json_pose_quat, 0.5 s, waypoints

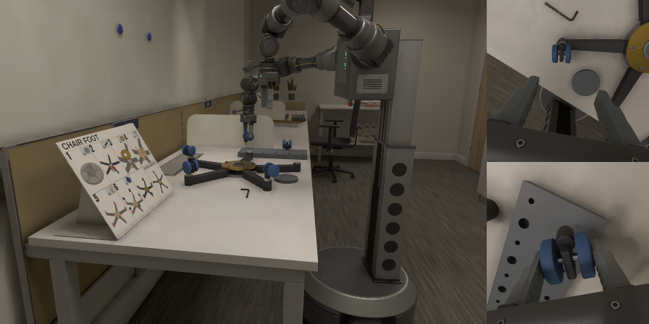R 571 -361 110, 1 5 -100, 55 -83 -4, 51. L 451 280 330, 0 0 -100, 32 -95 0, 65. Base. Camera 419 1599 429, 9 -97 -24, -100 -9 0
{"right": {"position": [0.571, -0.361, 0.110], "rotation": [0.025, -0.957, -0.288, -0.013], "gripper": 0.051}, "left": {"position": [0.451, 0.280, 0.330], "rotation": [0.002, -0.987, -0.160, -0.002], "gripper": 0.065}, "base": [0.000, 0.000, 0.000]}

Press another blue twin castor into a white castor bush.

{"right": {"position": [0.571, -0.326, 0.116], "rotation": [0.021, -0.986, 0.168, 0.000], "gripper": 0.041}}
